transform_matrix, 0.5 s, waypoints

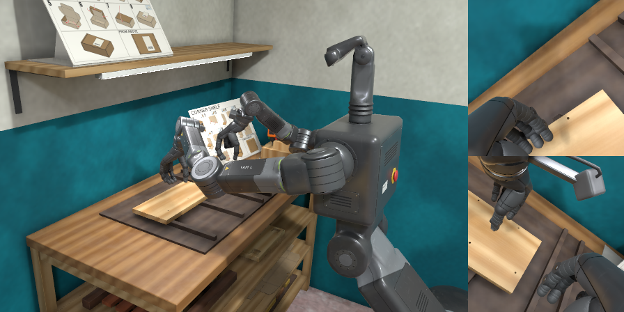R 509 -81 176, -18 6 -98, 98 5 -17, 38, tips 15 20 124, 23 73 125, 6 73 125, -10 40 66, -22 39 60. L 638 53 94, -25 -4 -97, -97 -6 25, 38, tips 15 -20 124, 21 -73 125, 4 -73 125, -12 -73 122, -27 -76 109. Base. Camera -278 1110 689, 51 -79 -34, -83 -55 3
right matrix: -0.040 0.984 -0.176 0.509 0.997 0.051 0.060 -0.081 0.068 -0.173 -0.982 0.176; gripper: 0.038; thumb: 0.015 0.020 0.124; index: 0.023 0.073 0.125; middle: 0.006 0.073 0.125; ring: -0.010 0.040 0.066; little: -0.022 0.039 0.060
left matrix: 0.073 -0.966 -0.246 0.638 -0.997 -0.065 -0.044 0.053 0.026 0.248 -0.968 0.094; gripper: 0.038; thumb: 0.015 -0.020 0.124; index: 0.021 -0.073 0.125; middle: 0.004 -0.073 0.125; ring: -0.012 -0.073 0.122; little: -0.027 -0.076 0.109
base: 0.000 0.000 0.000

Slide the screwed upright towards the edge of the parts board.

right matrix: -0.041 0.984 -0.174 0.509 0.997 0.051 0.059 -0.081 0.067 -0.171 -0.983 0.175; thumb: 0.015 0.021 0.123; ring: -0.010 0.041 0.065; little: -0.021 0.039 0.060
left matrix: 0.050 -0.955 -0.292 0.678 -0.999 -0.047 -0.018 0.075 0.003 0.293 -0.956 0.087; thumb: 0.015 -0.021 0.124; middle: 0.004 -0.074 0.125
base: 0.000 0.001 0.000
